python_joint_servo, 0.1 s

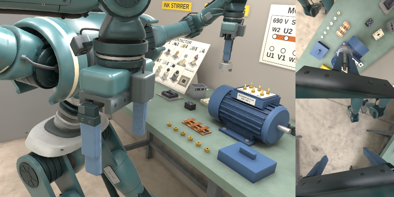R joints -2 115 22 129 -58 89 -136, 301 -311 1065, 0 0 -100, 0 100 0, 110. L joints 110 76 -78 118 110 -115 44, 334 345 1093, 0 2 -100, 4 100 2, 15. Torso joints 357. Base. Camera 476 -589 1264, -40 84 -36, 89 45 5
right.servo_j([-0.033, 2.006, 0.388, 2.248, -1.019, 1.551, -2.376])
right.gripper.move(0.110)
left.servo_j([1.929, 1.328, -1.368, 2.061, 1.915, -2.016, 0.776])
left.gripper.move(0.015)
torso.move(0.357)
base.move(0.000, 0.000, 0.000)

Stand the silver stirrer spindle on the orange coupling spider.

right.servo_j([-0.029, 2.006, 0.389, 2.252, -1.017, 1.551, -2.372])
left.servo_j([1.928, 1.333, -1.365, 2.062, 1.916, -2.015, 0.773])
left.gripper.move(0.012)
base.move(-0.001, 0.001, 0.005)
